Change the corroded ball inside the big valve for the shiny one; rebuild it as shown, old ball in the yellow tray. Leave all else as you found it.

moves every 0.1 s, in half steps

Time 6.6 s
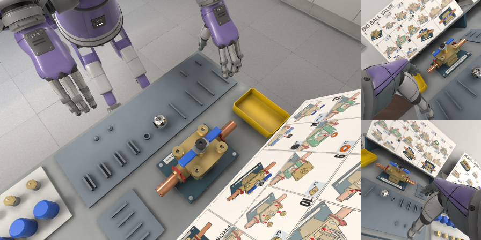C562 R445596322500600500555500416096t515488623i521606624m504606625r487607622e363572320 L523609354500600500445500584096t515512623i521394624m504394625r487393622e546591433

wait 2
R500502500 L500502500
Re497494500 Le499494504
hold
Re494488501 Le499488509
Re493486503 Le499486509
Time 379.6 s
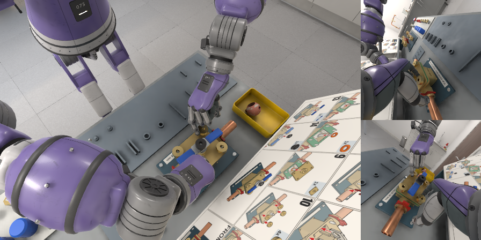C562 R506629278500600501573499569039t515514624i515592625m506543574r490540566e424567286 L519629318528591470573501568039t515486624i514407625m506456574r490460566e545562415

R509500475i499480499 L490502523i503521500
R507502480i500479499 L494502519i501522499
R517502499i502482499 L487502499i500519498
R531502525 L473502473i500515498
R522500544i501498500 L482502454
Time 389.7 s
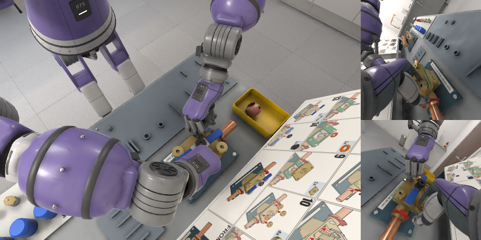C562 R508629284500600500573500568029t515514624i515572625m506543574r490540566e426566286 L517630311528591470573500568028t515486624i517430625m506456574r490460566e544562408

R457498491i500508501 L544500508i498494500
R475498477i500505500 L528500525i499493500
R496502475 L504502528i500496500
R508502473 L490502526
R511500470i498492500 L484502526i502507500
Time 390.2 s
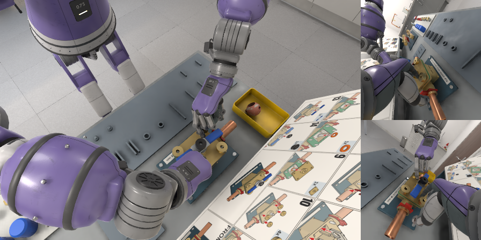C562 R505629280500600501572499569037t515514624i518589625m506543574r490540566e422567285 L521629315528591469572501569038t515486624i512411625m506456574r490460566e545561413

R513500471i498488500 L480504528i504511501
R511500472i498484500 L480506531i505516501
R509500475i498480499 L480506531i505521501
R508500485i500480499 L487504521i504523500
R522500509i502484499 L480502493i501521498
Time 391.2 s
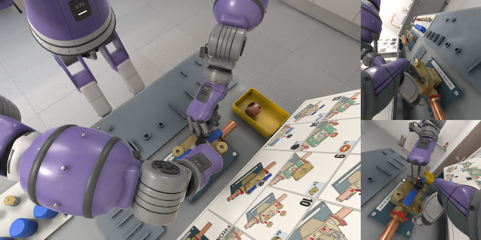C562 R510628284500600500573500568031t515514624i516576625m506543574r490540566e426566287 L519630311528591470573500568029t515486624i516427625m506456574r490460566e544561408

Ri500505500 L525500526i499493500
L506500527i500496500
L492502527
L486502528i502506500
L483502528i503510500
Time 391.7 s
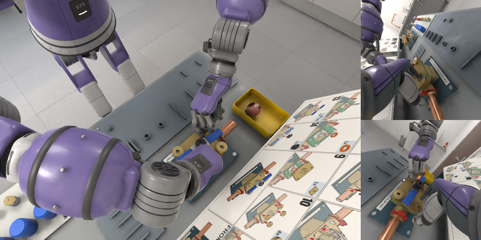C562 R510628283500600500573500568032t515514624i515579625m506543574r490540566e426566287 L521629316529591469572501569038t515486624i512409625m506456574r490460566e545561413

L480504531i504514500
L483504531i505519500
L488504522i504522500
L480502493i502520499
R501502499 L471500466i500514499e496504459
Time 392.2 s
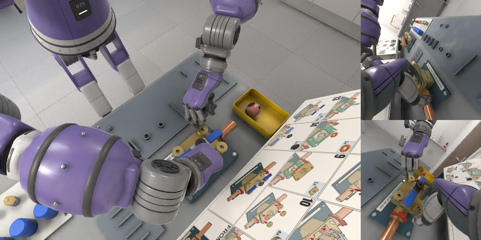C562 R510628284500600500573500568032t515514624i515579625m506543574r490540566e426566287 L515630319528591470573500568028t515486624i517430624m506456574r490460566e545562415

L481496453e496498451
L503492457i499497501
L510494477i499491501
Li499490501
L501500501i499493500
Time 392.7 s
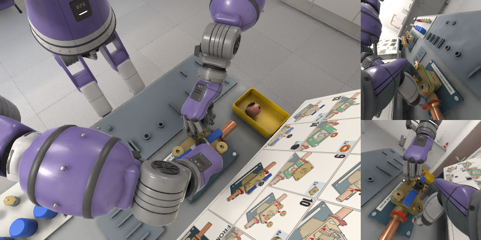C562 R510628284500600500573500568032t515514624i515579625m506543574r490540566e426567286 L515629312528591470573500568031t515486624i516424625m506456574r490460566e544562407

hold
hold
hold
R500478500t500498500i500503500e498482496 L501474501t500502500i500497500
R500456500t500492500i500508500e494470492 L500448503t500508500i500492500
R496440499t500487500i500513500e490466491 L503436506t500513500i500487500
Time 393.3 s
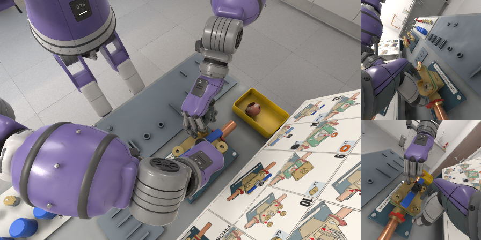C562 R510625284500600500573500568034t515513624i515581625m506543574r490540566e426563286 L515625312528591470573500568034t515487624i515419625m506456574r490460566e544559408

R489446498500502500500t500486500i500513500e481472488 L506444511501496501500t500514500i500486500
R473454492500512497500e452472478 L515456522502484507500i500491500
R453472490500524497500 L520476534501474511500
R440482486498530496500 L528486541498468514500
R434488486498530496500 L529492545499468516500
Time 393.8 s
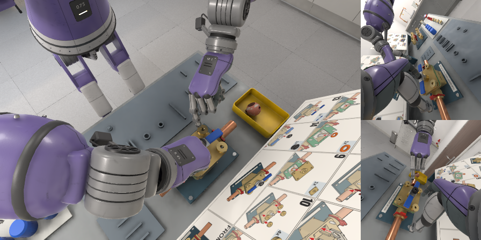C562 R501613282502600499582499557057t515497624i515595625m506543574r490540566e410557280 L519613319526593474560505579058t515502624i515404625m506456574r490460566e546555418

R431490484498532496500 L532494548501468514500
R431490484498532496500 L532494548501468514500
R430492485498532496500 L532494548501466514500
R431492487498532496500 L532494548501466514500
R434490486498530496500e418482510 L532492548501468514500
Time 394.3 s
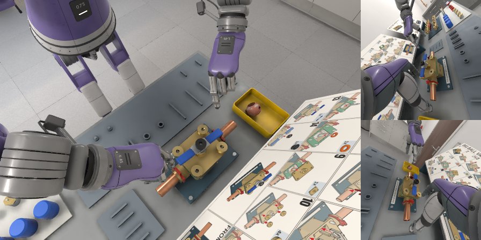C562 R482610278506600495595496530057t515497624i515595625m506543574r490540566e385553279 L528612332520596482532511594058t515502624i515404625m506456574r490460566e545555434

R440492486498528496500e428484514 L531492547501470514500
R453494490499522499500 L526494540501474511500
R470496494499514499500 L520496529500480508500
R486500495 L512500516500488506500
R497500497
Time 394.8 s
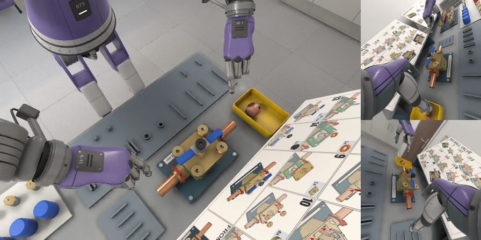C562 R472609275507599493599494513057t515497624i515595625m506543574r490540566e372551282 L534610341514598485511513599058t515502624i515404625m506456574r490460566e542555445

hold
hold
hold
R512512519
R525526541
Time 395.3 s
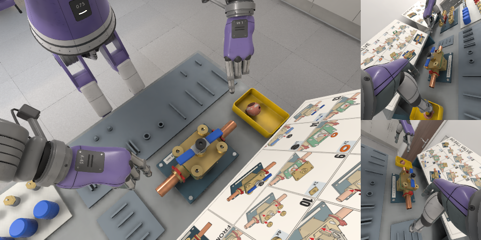C562 R473610276507599493599494513057t515497624i515595625m506543574r490540566e373551282 L533610341514598485511513599058t515502624i515404625m506456574r490460566e542555445

R537538560
R542542564
R538542553
R533538538e544514493
R528534520
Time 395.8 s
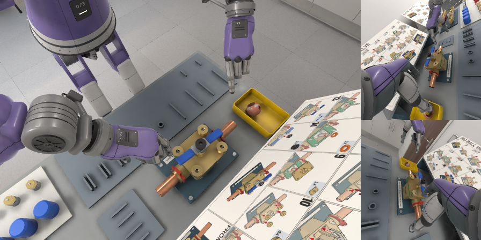C562 R483620290507600493599494513057t515497624i515595625m506543574r490540566e384556280 L534611341514598485511513599058t515502624i515404625m506456574r490460566e542555445

R520528505
R515518495
R511508491
R508502491
R505500491
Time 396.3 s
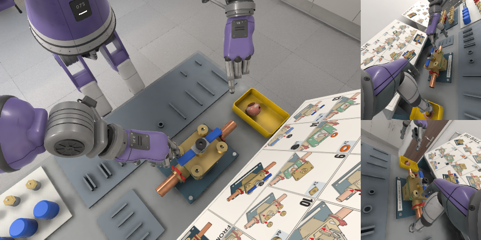C562 R487624290507600493599494513057t515497624i515595625m506543574r490540566e389558279 L534610341514598485511513599058t515502624i515404625m506456574r490460566e542555445

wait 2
R500500500
hold
R499498501
R490494505
R483484507
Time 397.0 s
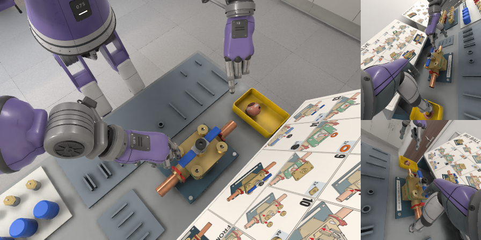C562 R486624290507599493599494513057t515497624i515595625m506543574r490540566e388557279 L534611341514598485511513599058t515502624i515404625m506456574r490460566e542555445

R479468503 L500500500
R478454491
R472452475
R464460459
R459468447
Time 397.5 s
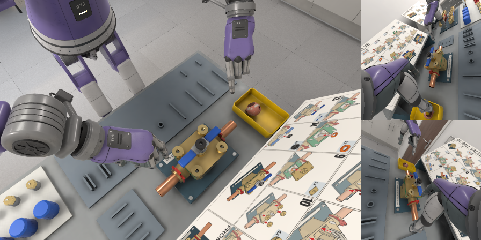C562 R479613285507599493599494513057t515497624i515595625m506543574r490540566e379553280 L534611341514598485511513599058t515502624i515404625m506456574r490460566e542555445

R460476445
R471484455
R480490468e482490505
R489496485
hold
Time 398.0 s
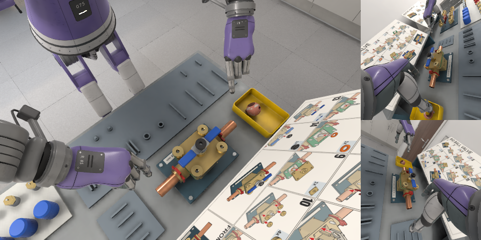C562 R472609275507599493599494513057t515497624i515595625m506543574r490540566e372551282 L534610341514598485511513599058t515502624i515404625m506456574r490460566e542555445

hold
hold
hold
hold
hold
